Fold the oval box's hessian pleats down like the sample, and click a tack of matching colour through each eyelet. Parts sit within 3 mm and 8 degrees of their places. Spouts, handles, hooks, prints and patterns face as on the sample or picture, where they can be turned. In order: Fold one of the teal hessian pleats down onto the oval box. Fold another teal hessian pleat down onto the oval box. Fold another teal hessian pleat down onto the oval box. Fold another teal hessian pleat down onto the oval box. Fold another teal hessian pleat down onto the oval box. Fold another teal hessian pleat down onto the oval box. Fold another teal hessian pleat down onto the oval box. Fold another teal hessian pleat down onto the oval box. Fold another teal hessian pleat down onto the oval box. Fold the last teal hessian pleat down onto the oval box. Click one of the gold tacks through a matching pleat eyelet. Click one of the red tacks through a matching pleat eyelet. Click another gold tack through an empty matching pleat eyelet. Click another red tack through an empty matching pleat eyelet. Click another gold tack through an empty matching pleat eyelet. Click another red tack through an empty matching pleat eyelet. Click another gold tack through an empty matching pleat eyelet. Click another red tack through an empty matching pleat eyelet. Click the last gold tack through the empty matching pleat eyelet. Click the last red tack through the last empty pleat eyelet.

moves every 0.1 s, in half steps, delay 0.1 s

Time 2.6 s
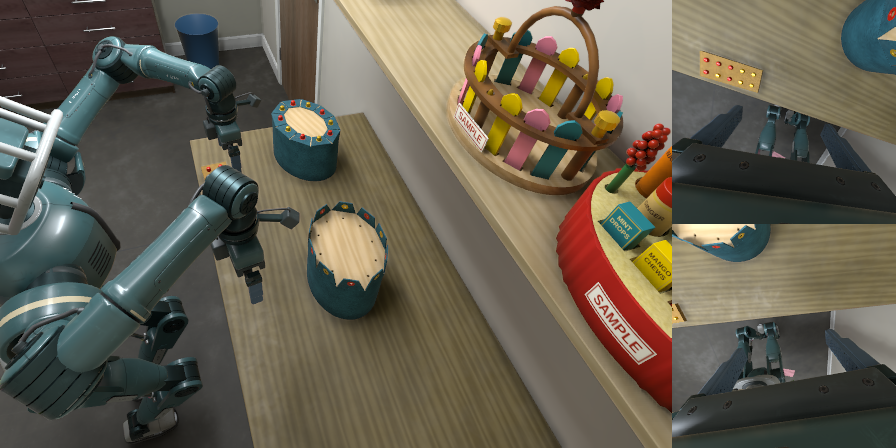C552 R474673347500600500544500410110e429635291 L449697445500600500544500410110e381654481

B519460488
B519461488
B518462489
B518463490
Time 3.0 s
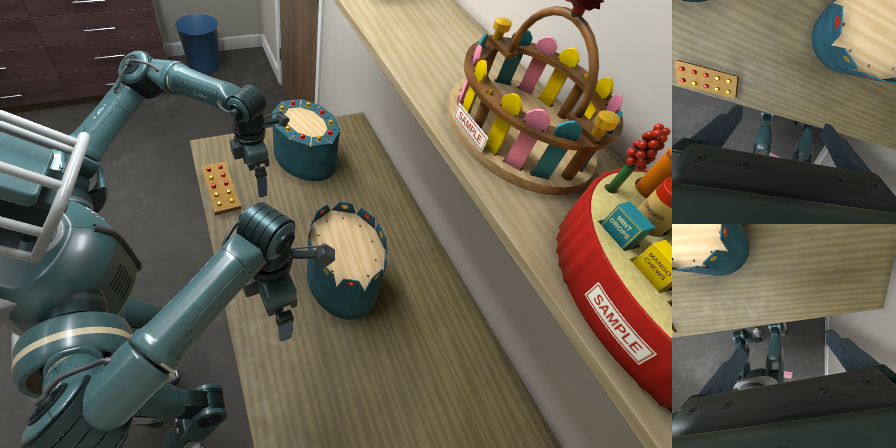C552 R488673331500600501541500409110e441635276 L467696430500600500541500409110e400654468

B517465490
B516466490
B515467490
B515469491
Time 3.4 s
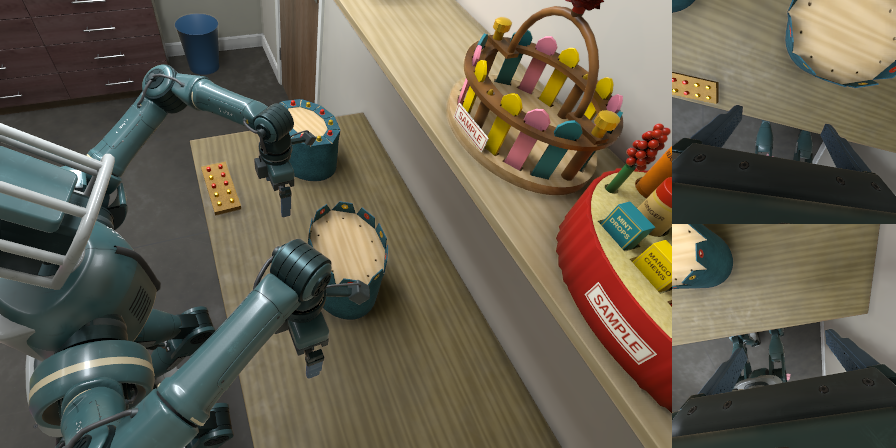C552 R500673317500600500538500408110e452635263 L481697416500600500538500407110e416654456

B514472492
B513474493
B512475493
B510478493
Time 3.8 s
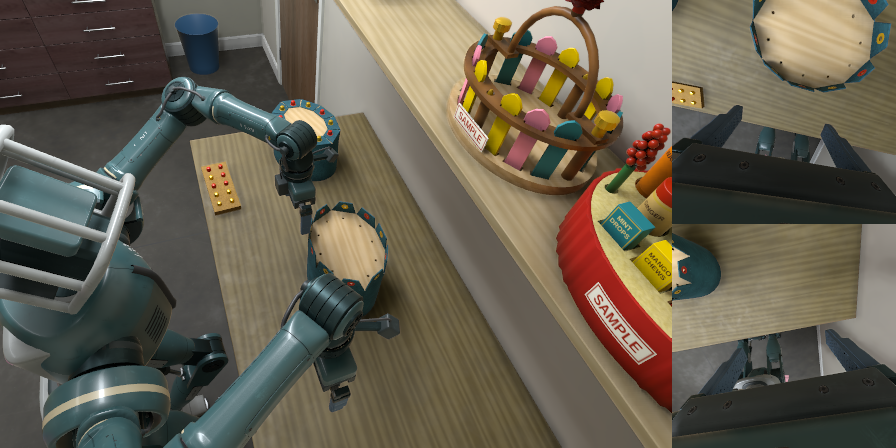C552 R510673305500600500536500407110e460635252 L493697405500600500536500407110e429654446

B509480494
B508483495
B507486496
B506489497
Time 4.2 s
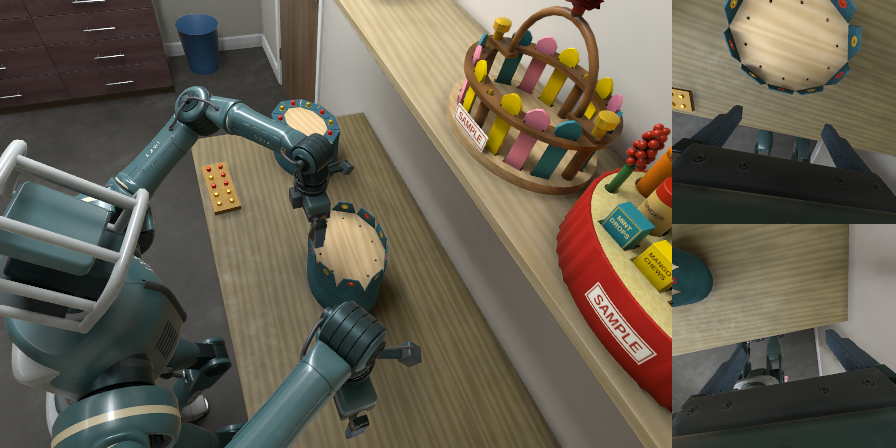C552 R516673297500600501534500406110e466635244 L501696397500600500534500406110e438654438

B505491498
B503494498
B501497499
hold
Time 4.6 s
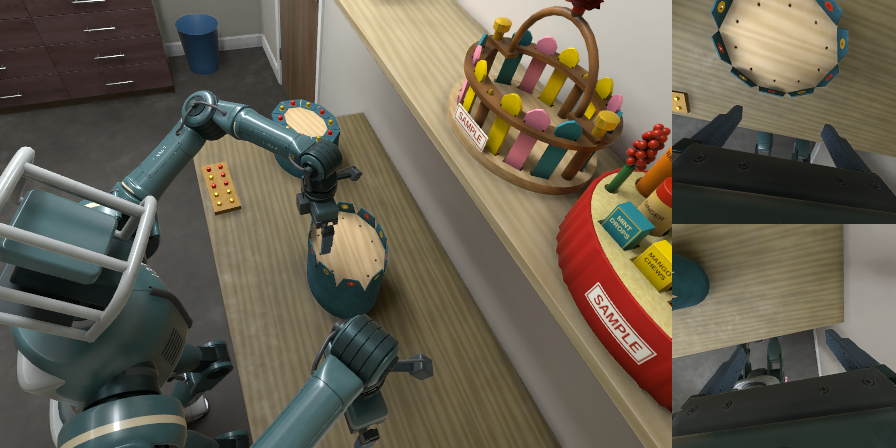C552 R518673294500600501534500406110e468635241 L504697393500600500533500406110e442654435

hold
hold
hold
E502500
E517500
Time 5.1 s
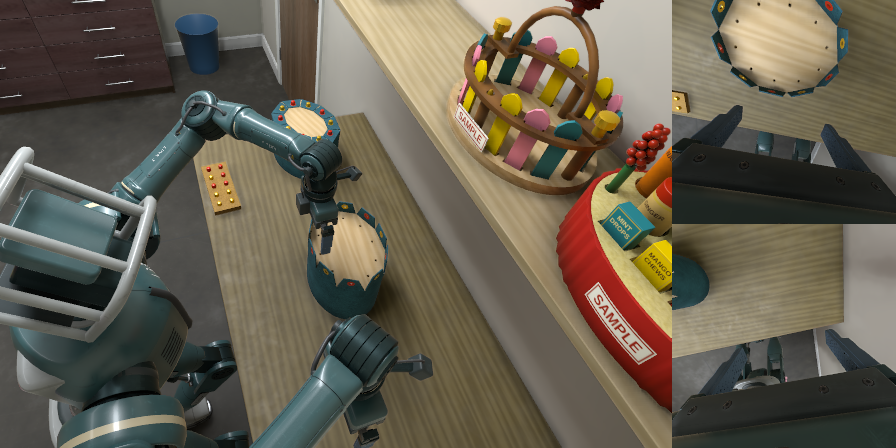C552 R518673294500600500534500406110e468635241 L504696394500600500533500406110e442654435

E545499
E579499
E610498
E631498
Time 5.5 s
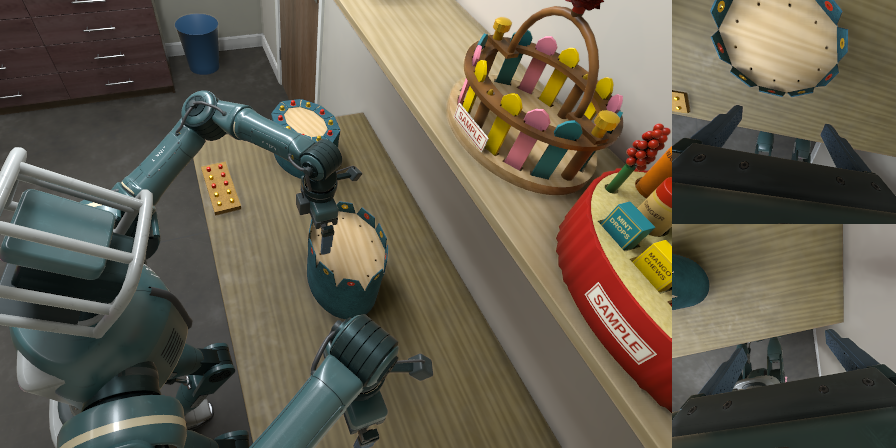C552 R518673294500600500534500406110e468635241 L504696393500600500533500406110e442654435

E638497
E630498
E608498
E575499
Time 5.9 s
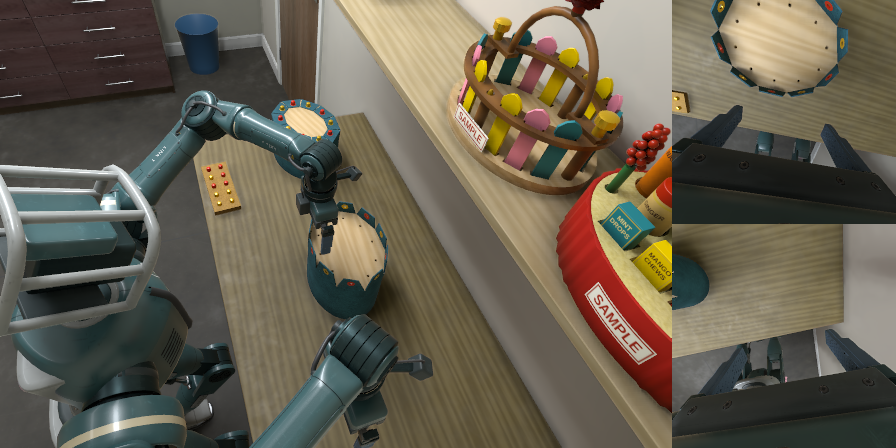C552 R518673294500600500534500406110e468635241 L504696393500600500533500406110e442654435

hold
hold
hold
hold
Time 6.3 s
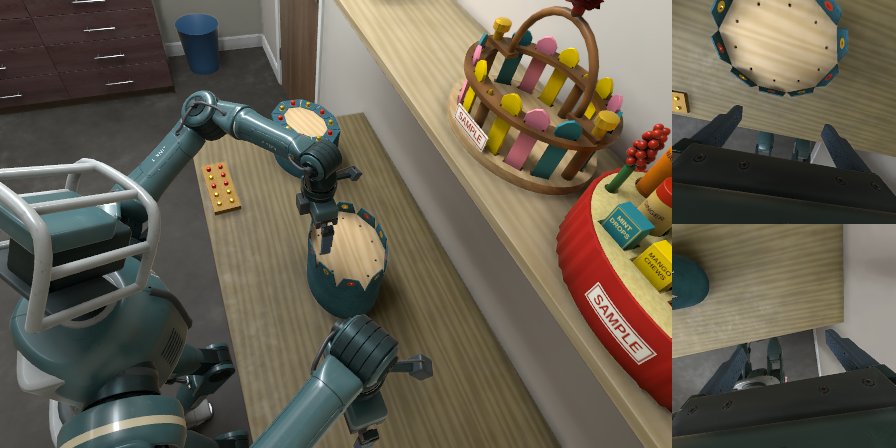C552 R518673294500600500534500406110e468635241 L504696393500600500533500406110e442654435

hold
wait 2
L495510503501500494460
L488520507504500488460
L485524509505500485460
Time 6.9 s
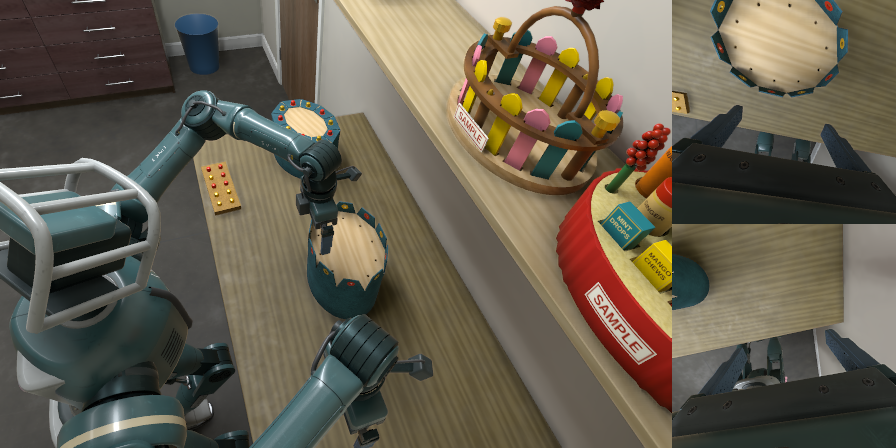C552 R518673294500600500534500406110e468635241 L504697394502600501533500406108e442654436

L486522508505500485460
L489524509505500485460
L489524509505500485460
L488526507506500487460
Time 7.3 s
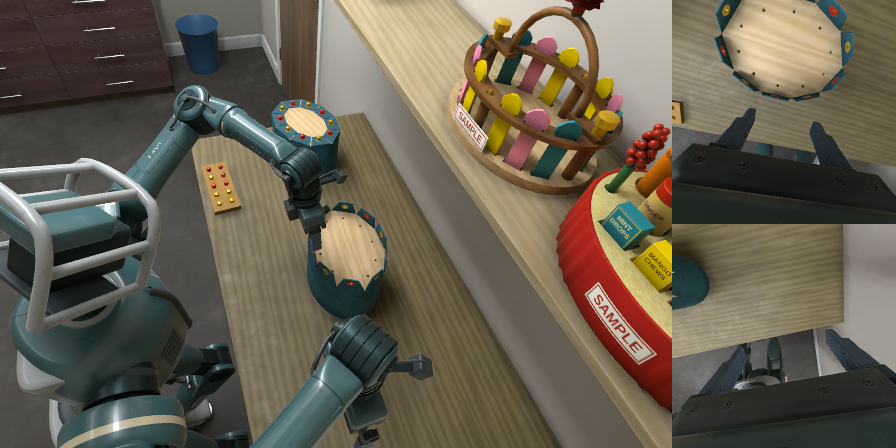C552 R518673294500600500534500406110e468635241 L501702396513599505533500406072e436655441

L488524507506500487460
L488524507503500486460
L488524507503500486460
L490526506505500485464
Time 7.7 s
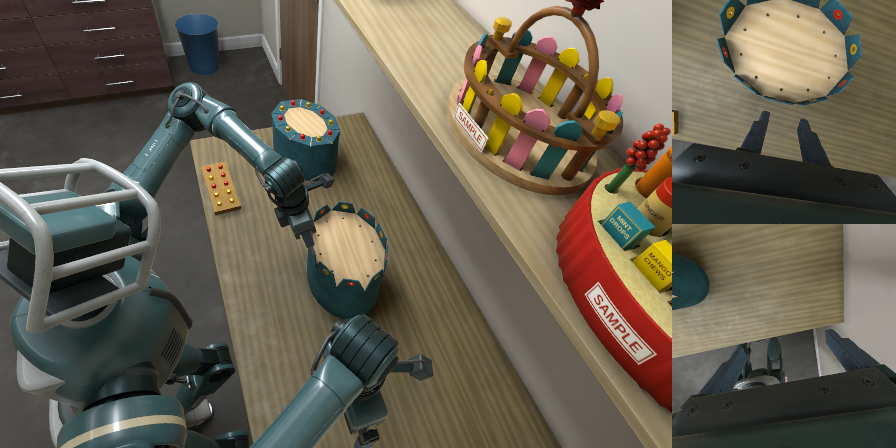C552 R518673294500600500534500406110e468635241 L498708397524597508534500406036e432657445

L491524505506498487500
L493514504
L497504502501500497500
hold
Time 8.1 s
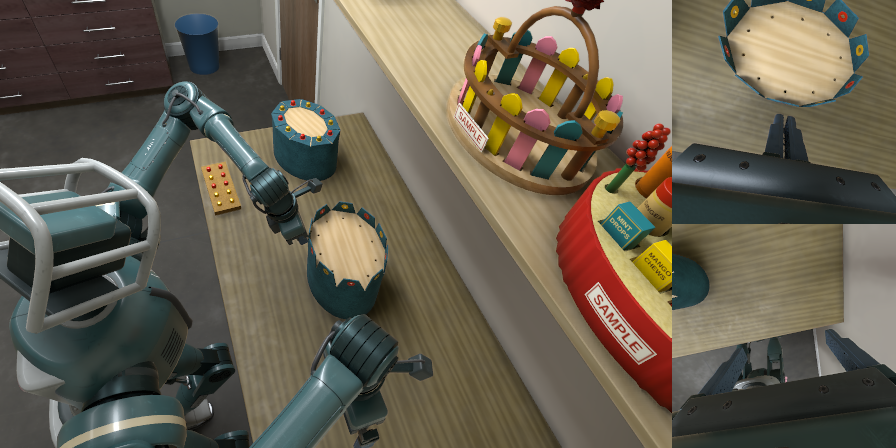C552 R518673294500600500534500406110e468635241 L496712399532594512534500406000e429659448

hold
hold
L502548503e507512503
L511588507e518528506
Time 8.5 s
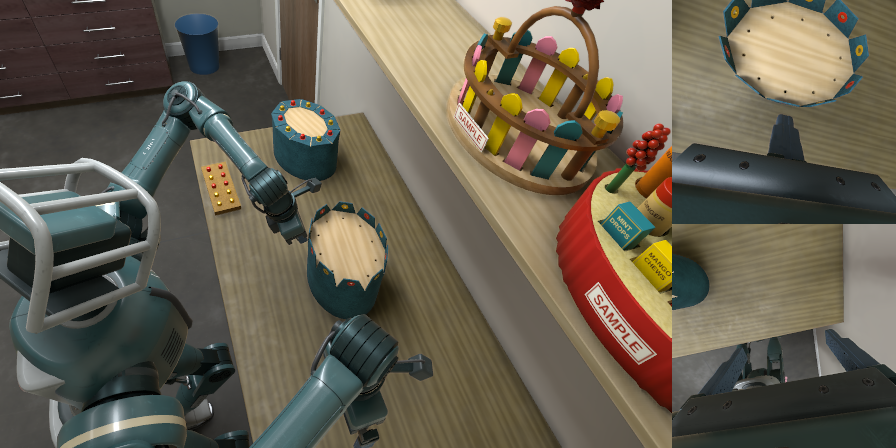C552 R518673294500600500534500406110e468635241 L497713399533594512534500406000e429659448

L545572519e529530498
L579532529e538520486
L572522526
L544530515
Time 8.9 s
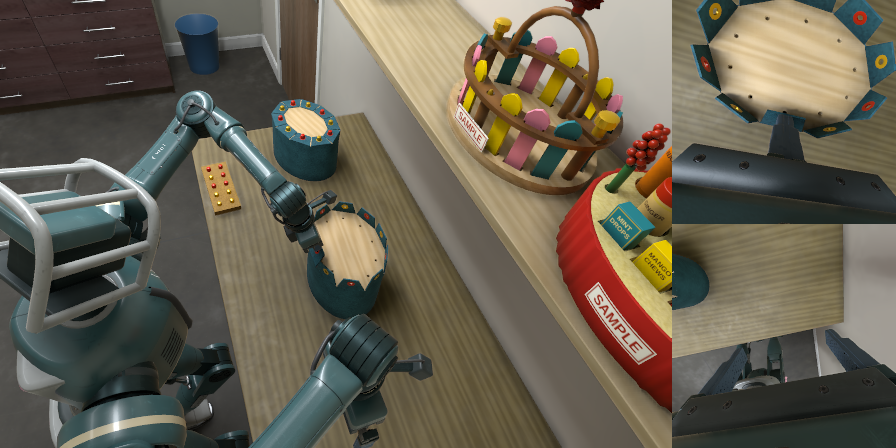C552 R518673294500600500534500406110e468635241 L508726403532594512534500406000e434664447

L519532507
L506524501
L500504500
L493484497
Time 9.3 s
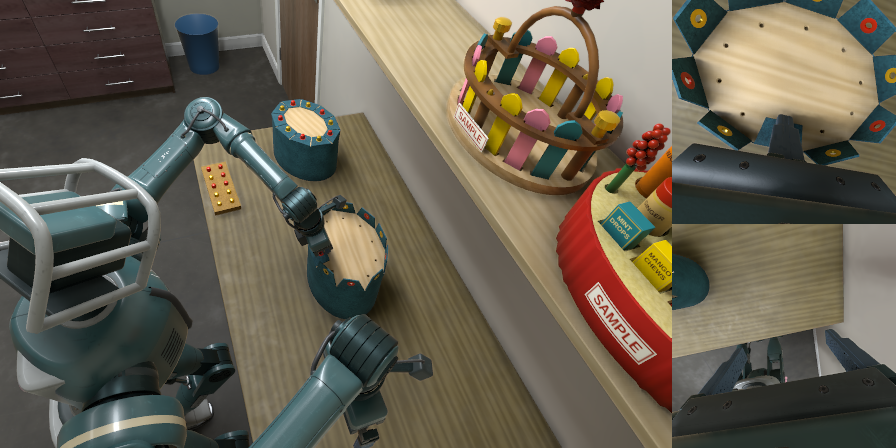C552 R518673294500600500534500406110e468635241 L512731404532594512534500406000e438667446

L466472483
L438470463
L441474438
L469482418
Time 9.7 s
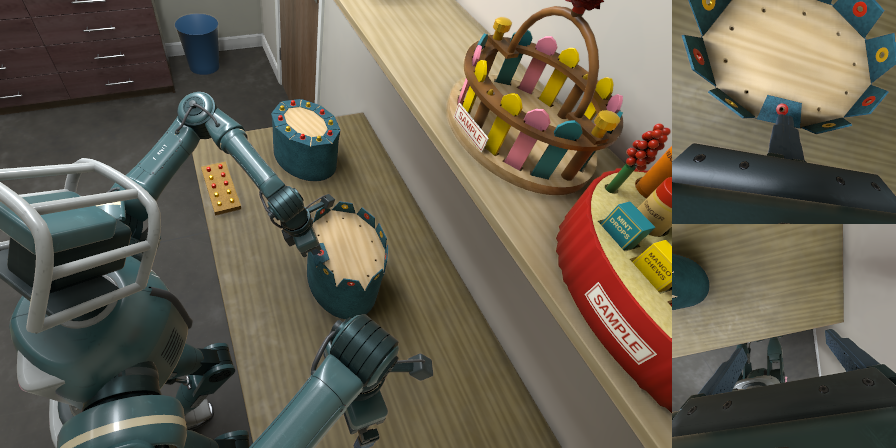C552 R518673294500600500534500406110e468635241 L503726399533594512534500406000e435664447

L514492416e554476446
L553498433e561486439
L571504489
L569510540
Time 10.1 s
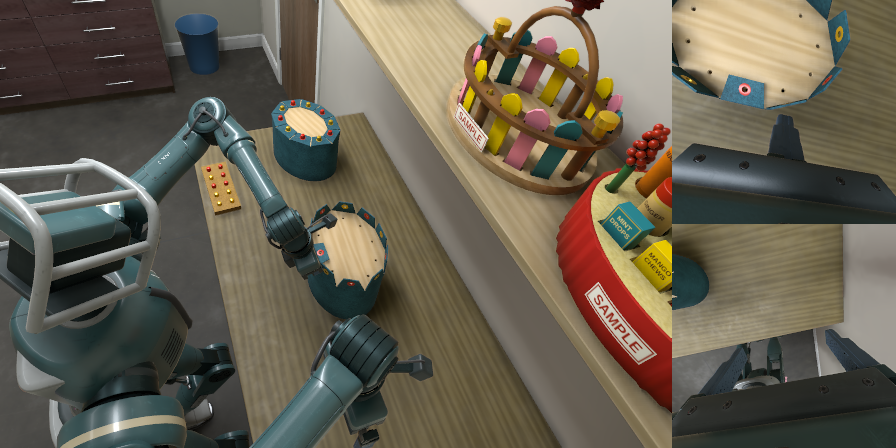C552 R518673294500600500534500406110e468635241 L508724384532594512534500406000e444660437

L550522551
L530532533
L514532515
L504524507
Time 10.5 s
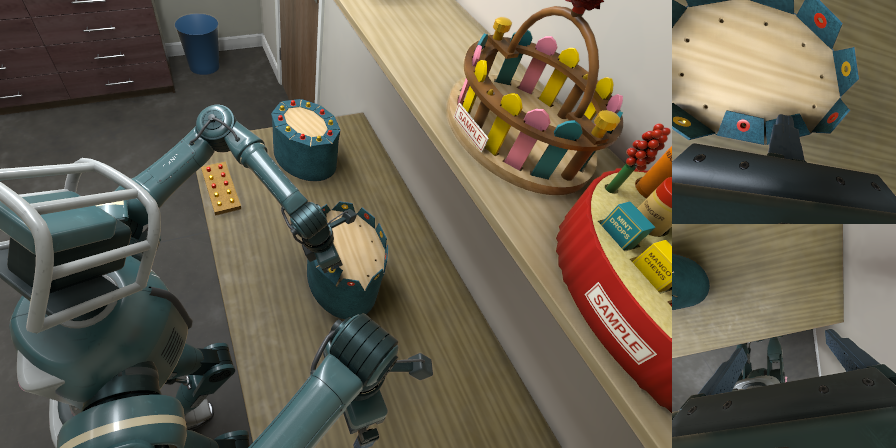C552 R518673294500600500534500406110e468635241 L517729392532594511534500406000e447665438

L499504503
L495486496
L477472467
L463470436
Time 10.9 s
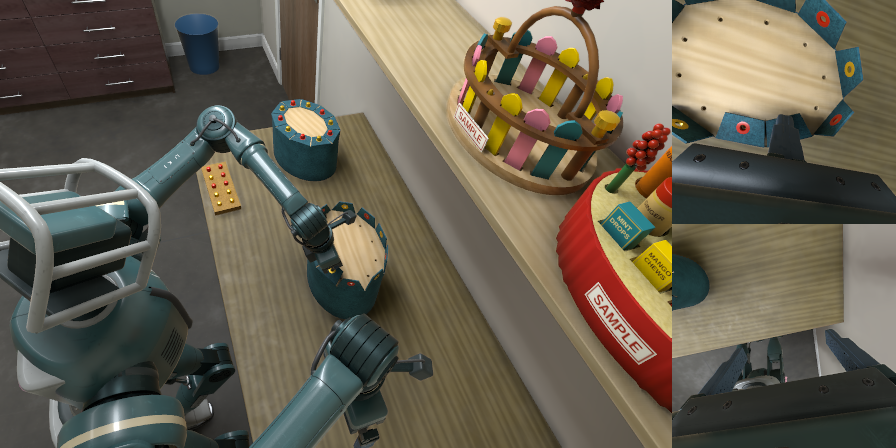C552 R518673294500600500534500406110e468635241 L517729392532594511534500406000e447666438

L483474419e524470455
L516484420
L557492444
L579500475
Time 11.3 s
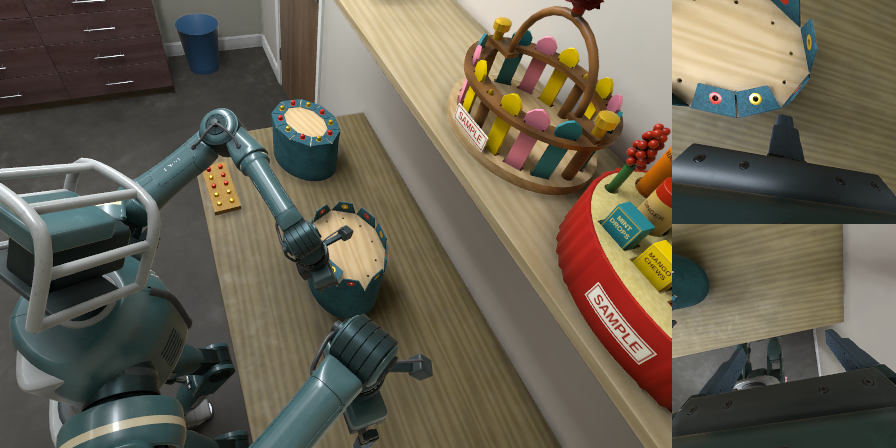C552 R518673294500600500534500406110e468635241 L516725375532594512534500406000e452661429

L563504522
L529508559
L510518562
L505530542
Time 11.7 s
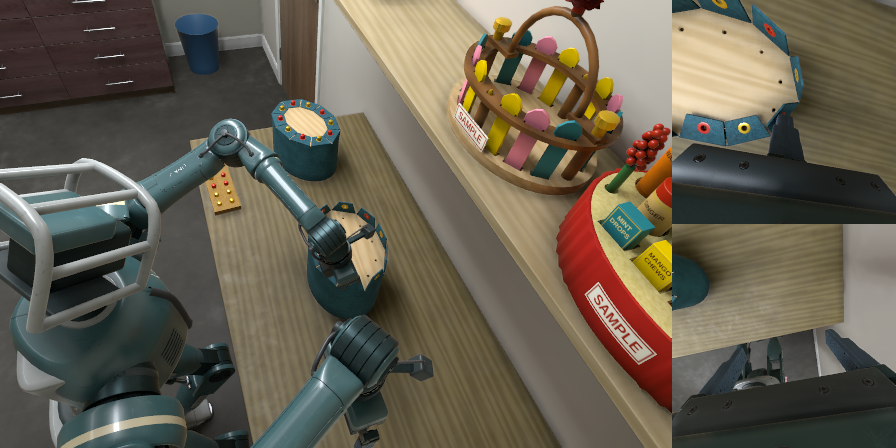C552 R518673294500600500534500406110e468635241 L527726381532594511534500406000e456664426

L503534520
L501526506
L500506500
L500484493
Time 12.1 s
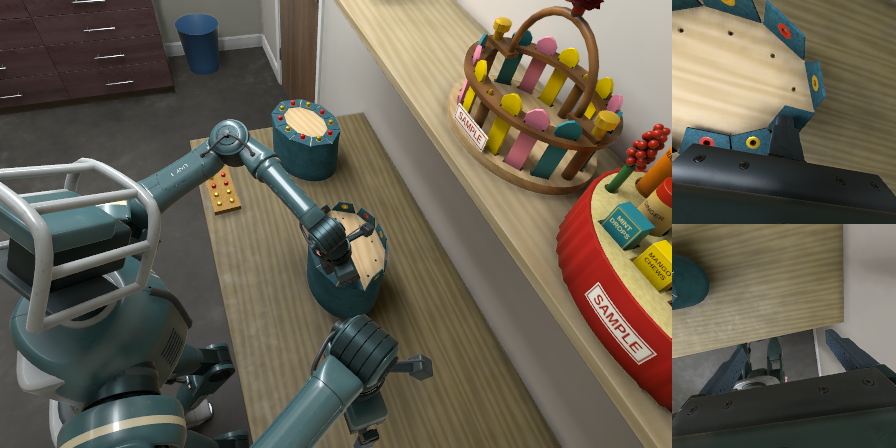C552 R518673294500600500534500406110e468635241 L527731385532594511534500406000e455668429

L507472461
L514470428
L538476432
L562484464
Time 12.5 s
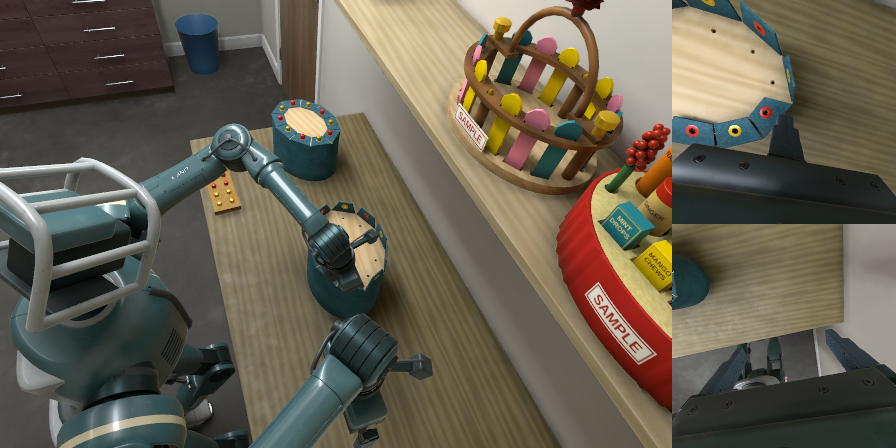C552 R518673294500600500534500406110e468635241 L529726375532594511534500406000e458666423

L580494516
L576498555
L531502563e495506515
L485508552
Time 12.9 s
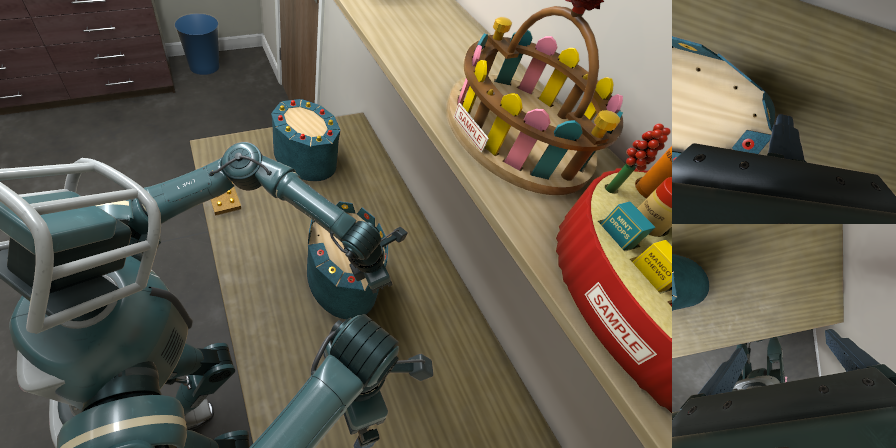C552 R518673294500600500534500406110e468635241 L544725379531594511534500406000e464670414

L467518539
L475530527502500499500
L487534513
L495526503
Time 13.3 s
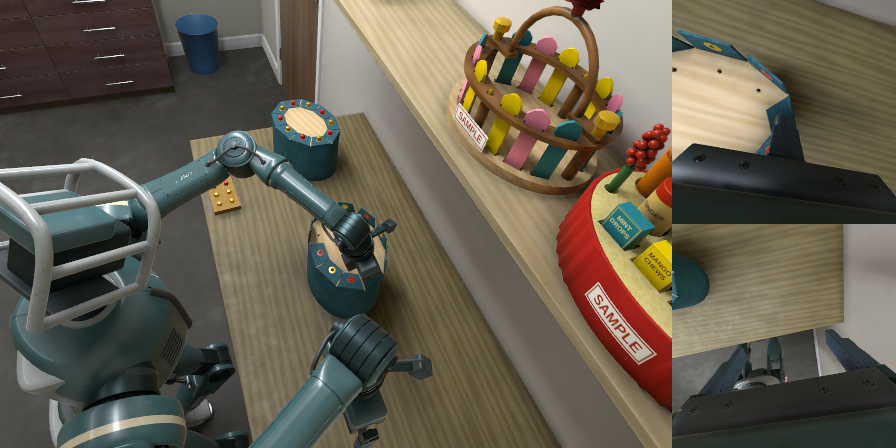C552 R518673294500600500534500406110e468635241 L539729387532594512534500406000e460670422

L500504500
L505484497
L538474481
L569470472
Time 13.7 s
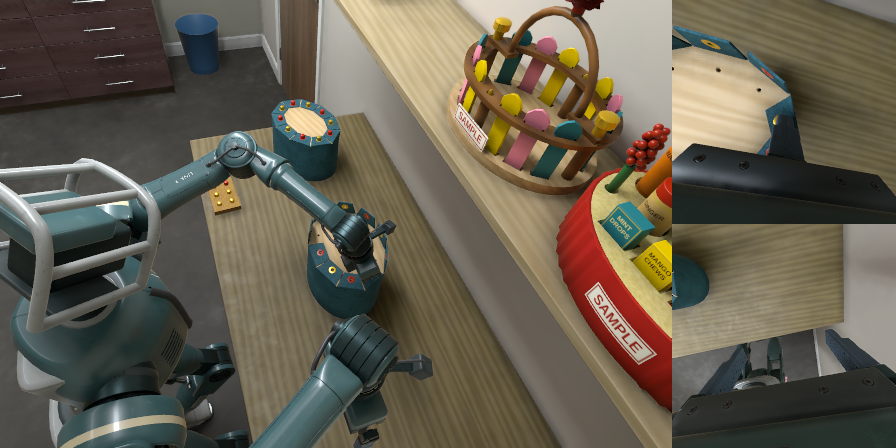C552 R518673294500600500534500406110e468635241 L540729386532594512534500406000e460670423

L570478492
L552484531
L532490572
L514498588
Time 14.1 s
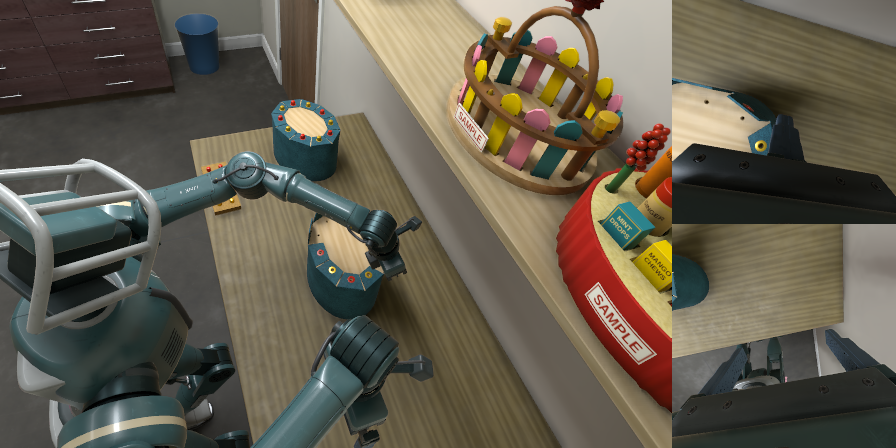C552 R518673294500600500534500406110e468635241 L553725388532594512534500406000e466673411

L483504564
L456508527
L451518509
L463530504
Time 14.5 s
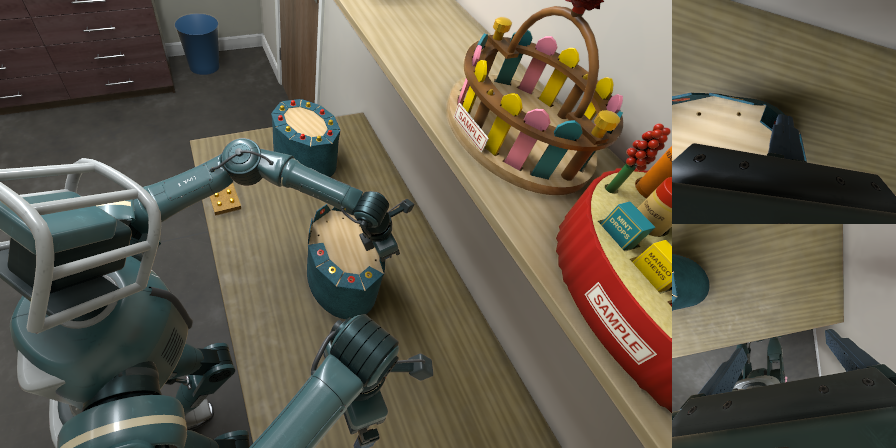C552 R518673294500600500534500406110e468635241 L548726399532594512534500406000e462673421

L482534502
L494528499
L499516498
hold
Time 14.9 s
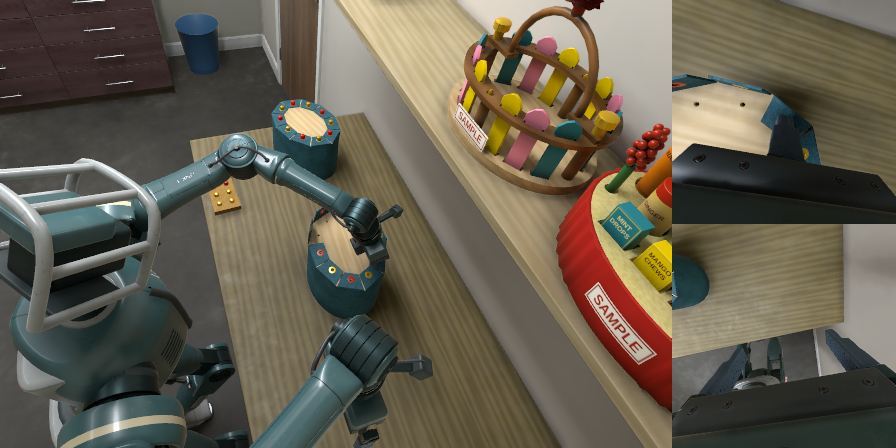C552 R518673294500600500534500406110e468635241 L545731400533594512534500406000e460674426

hold
L500500500
L506490501
L535476507
L568468515
L562474528
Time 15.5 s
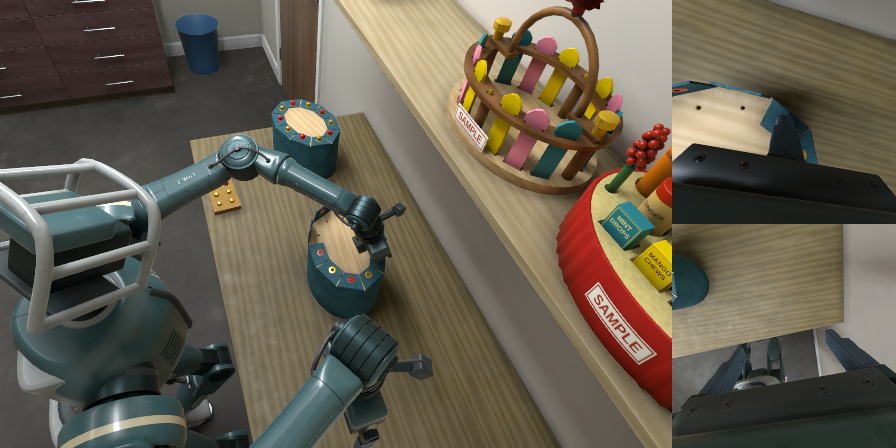C552 R518673294500600500534500406110e468635241 L548729400532594512534500406000e461674423

L533482546
L500486568
L477494585
L458502558
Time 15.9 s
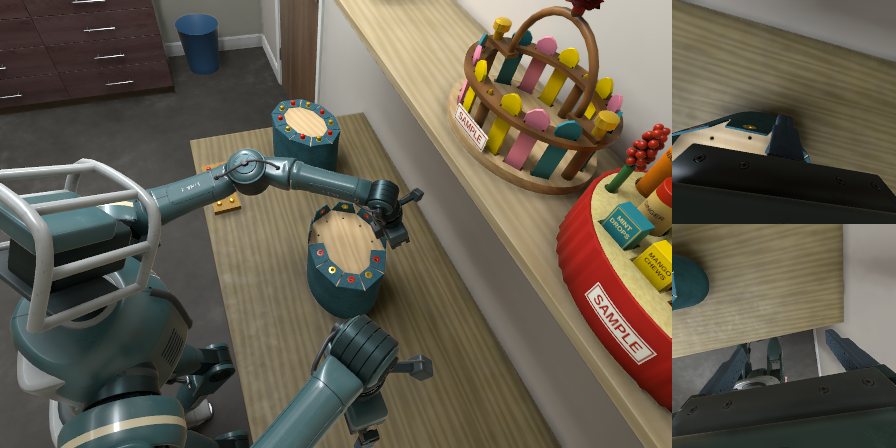C552 R518673294500600500534500406110e468635241 L555725410532594511534500406000e464677418

L445506513
L447514486e463478546
L460528485e476490529
L478534490
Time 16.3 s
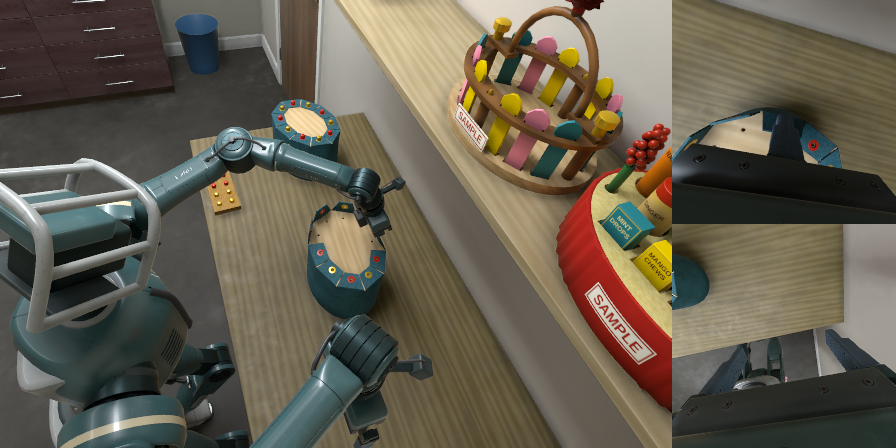C552 R518673294500600500534500406110e468635241 L545726416533594512534500406000e456673432

L491532496
L497512499
L501490502
L525476518
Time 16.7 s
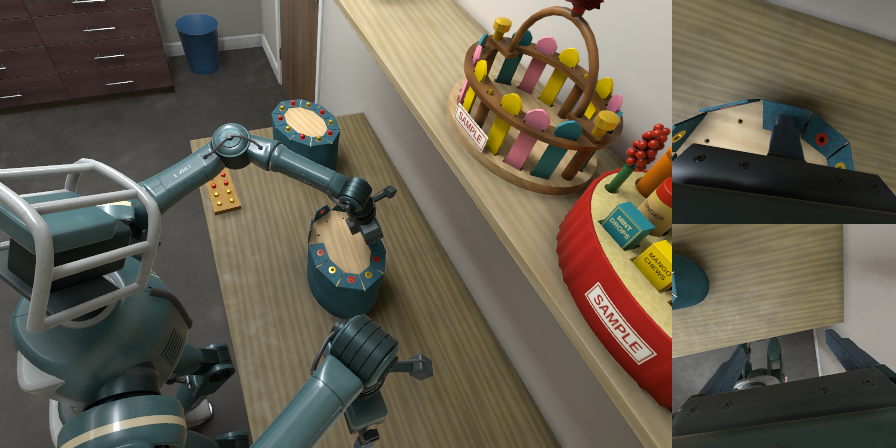C552 R518673294500600500534500406110e468635241 L542731415532594512534500406000e454674434

L556470541
L548476555
L516482561
L476488564
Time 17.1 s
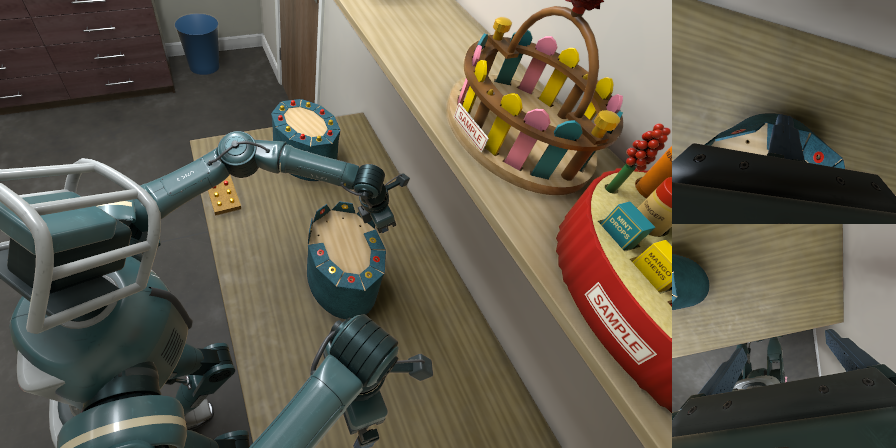C552 R518673294500600500534500406110e468635241 L550726422532594511534500406000e459676429

L447496567
L440502537
L448506492
L461516467
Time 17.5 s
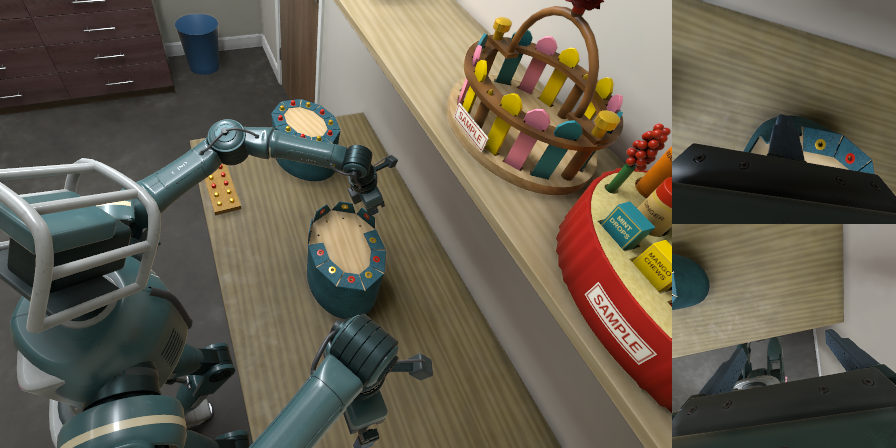C552 R518673294500600500534500406110e468635241 L542725434532594511534500406000e450675439

L472528470
L484532482
L493530493
L499512498
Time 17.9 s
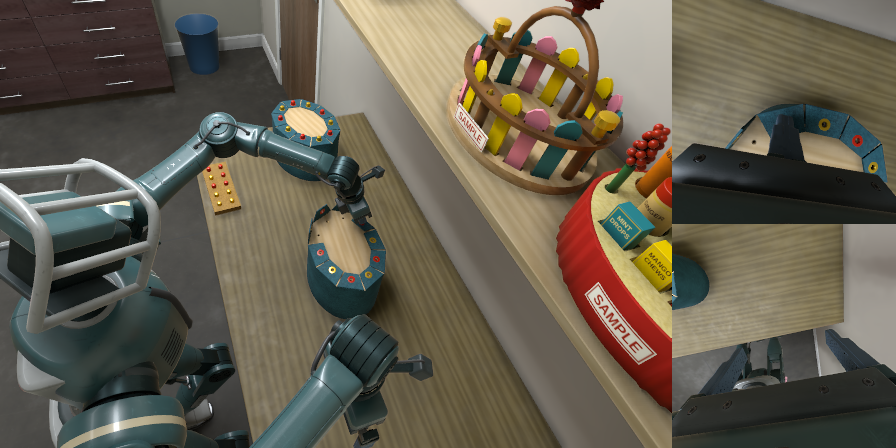C552 R518673294500600500534500406110e468635241 L535730428532594512534500406000e446675443

L501490502
L514476527
L529470562
L513476572
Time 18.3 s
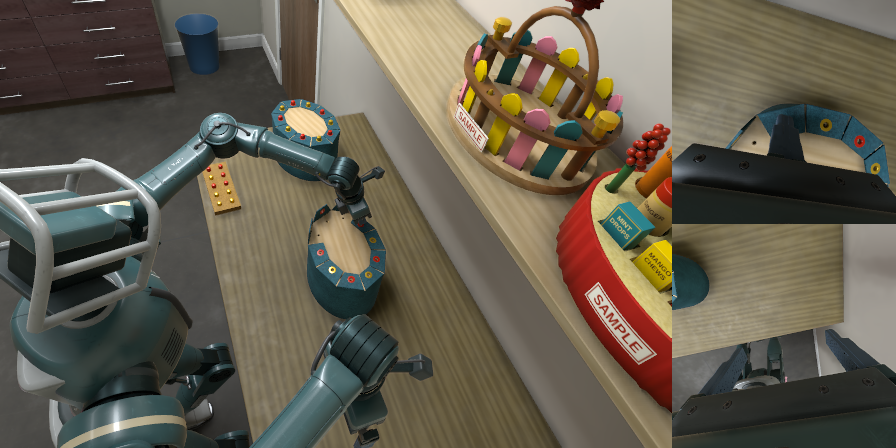C552 R518673294500600500534500406110e468635241 L536729430532594512534500406000e446675443

L480482559
L442488540e443484542
L416494523
L429500494
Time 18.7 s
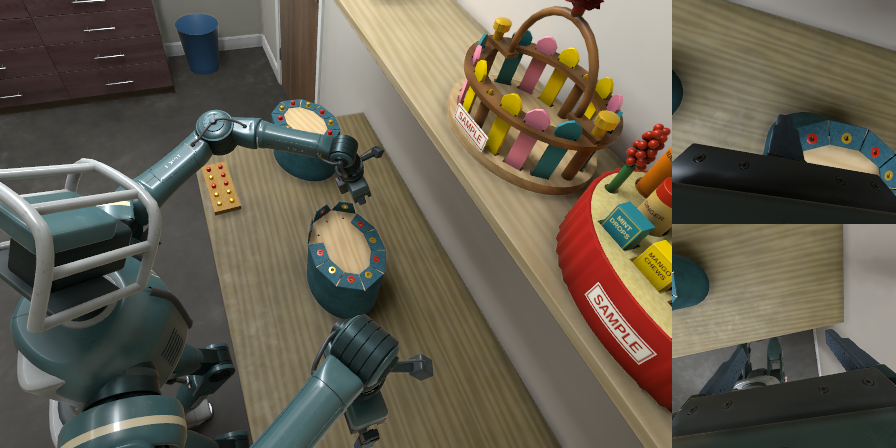C552 R518673294500600500534500406110e468635241 L533725443532594512534500406000e441674447

L464506464
L491516451
L497530457
L497534476
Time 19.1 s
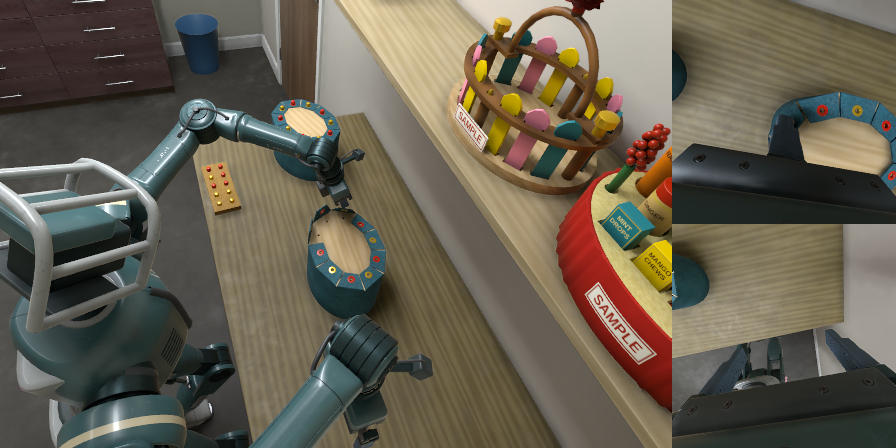C552 R518673294500600500534500406110e468635241 L523726438533594512534500406000e433673452

L496530490
L499512498
L499490503
L494476529
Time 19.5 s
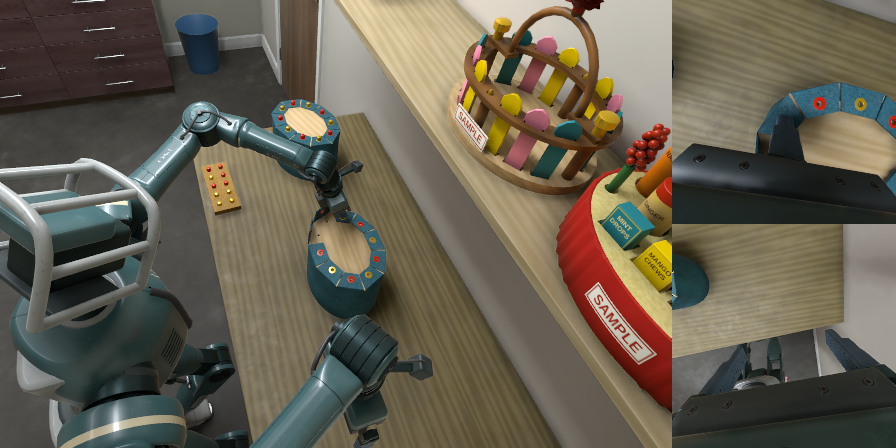C552 R518673294500600500534500406110e468635241 L523731434532594512534500406000e434674452

L485470568
L465474566
L444480532
L430488485
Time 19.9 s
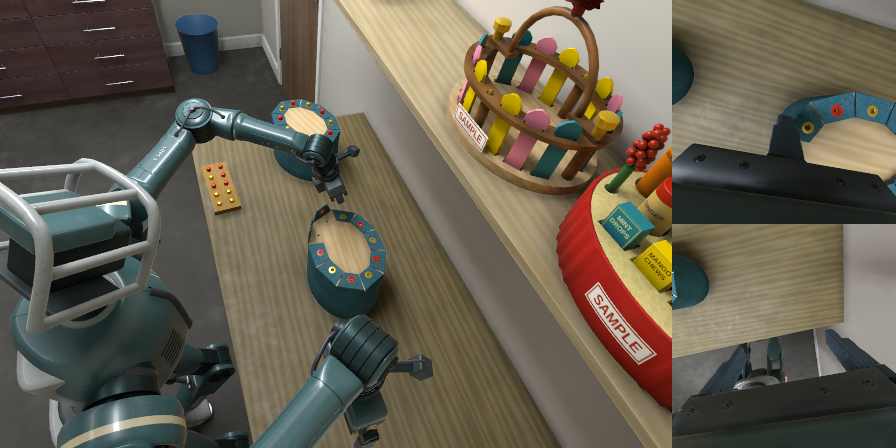C552 R518673294500600500534500406110e468635241 L519726445532594512534500406000e428674455

L421496448e443490518
L458502435
L513506438
L541518449
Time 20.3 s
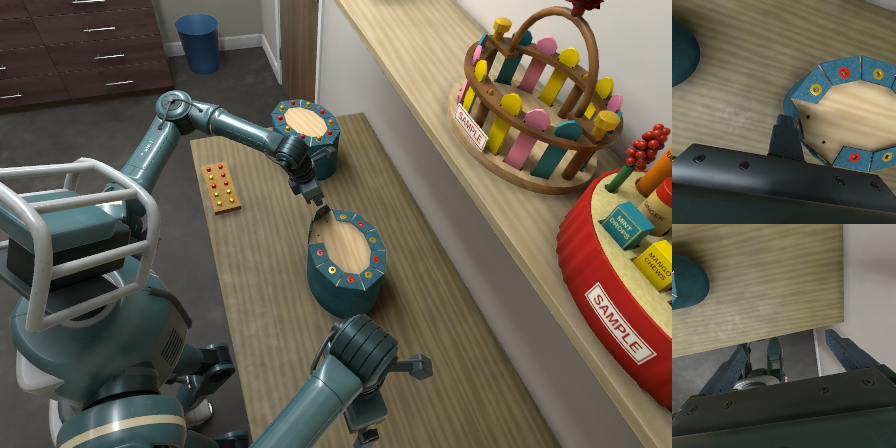C552 R518673294500600500534500406110e468635241 L505725437533594512534500406000e418673458

L535528465
L516532483
L506530494
L502512499
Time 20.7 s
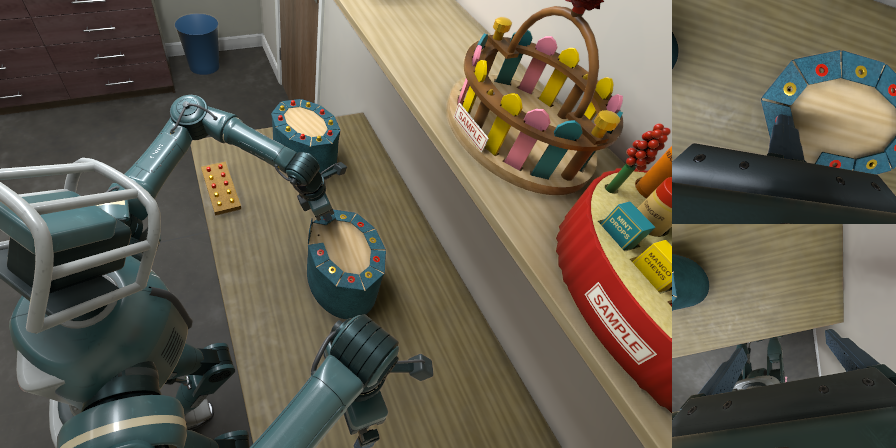C552 R518673294500600500534500406110e468635241 L512729429532594512534500406000e427673455

L498490501
L476476515
L442470531
L425474520
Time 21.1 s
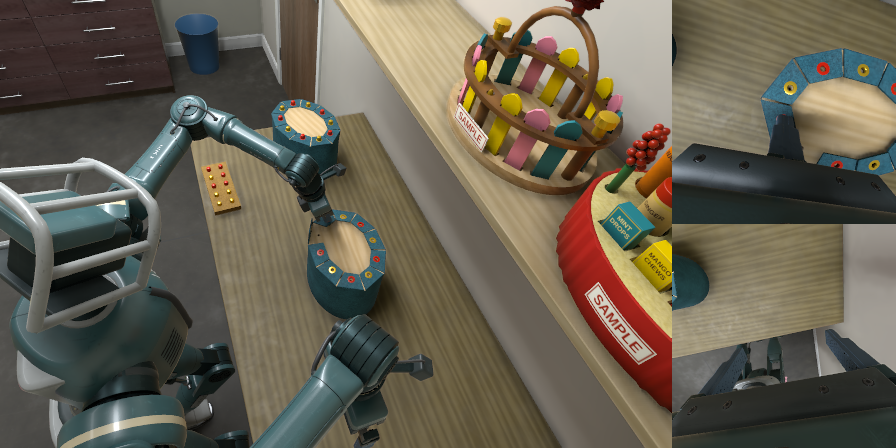C552 R518673294500600500534500406110e468635241 L510729430532594512534500406000e425673456

L430480489498500501500e444494516
L452488448
L477496416
L521502426
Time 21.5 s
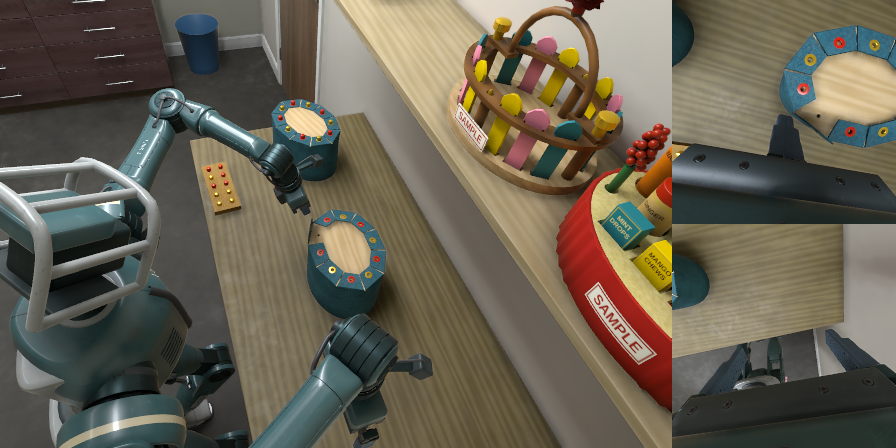C552 R518673294500600500534500406110e468635241 L496724428532594511534500406000e414672459

L567508459
L575518485
L552528494
L524532497
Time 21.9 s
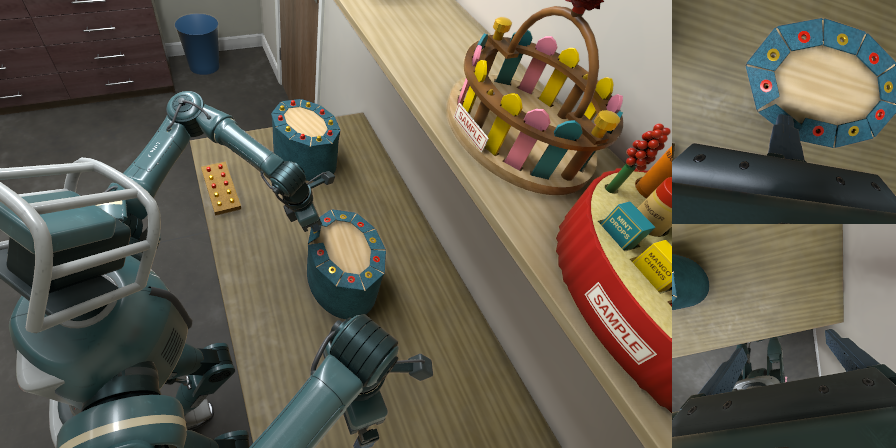C552 R518673294500600500534500406110e468635241 L506726417532594512534500406000e427670454

L507530500e508506498
L500520500
hold
hold
